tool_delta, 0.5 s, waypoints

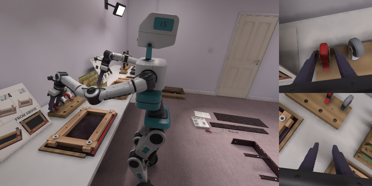R -331 399 1112, -33 94 -11, -30 0 95, 40. L -590 508 864, -41 91 6, 16 1 99, 51. Base. Camera 569, 2 39 92, 100 -6 0

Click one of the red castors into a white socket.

R500500500 L500500500499499500449 B500500500
